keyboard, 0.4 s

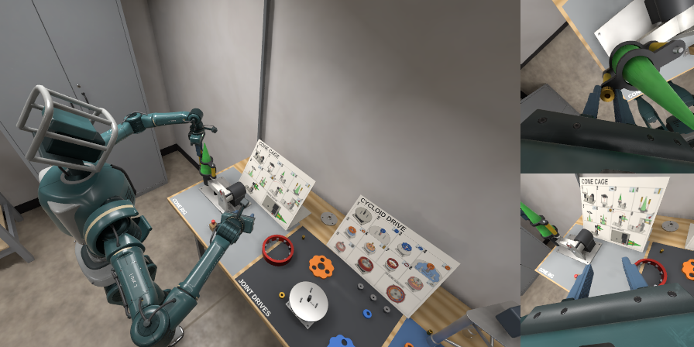R -24 789 628, 20 58 79, 97 0 -24, 53. L -279 848 1089, -2 100 -1, -10 -1 -100, 24. Base. Camera 1088, 3 67 74, 100 -5 0

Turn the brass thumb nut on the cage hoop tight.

L> k1 e43 x10
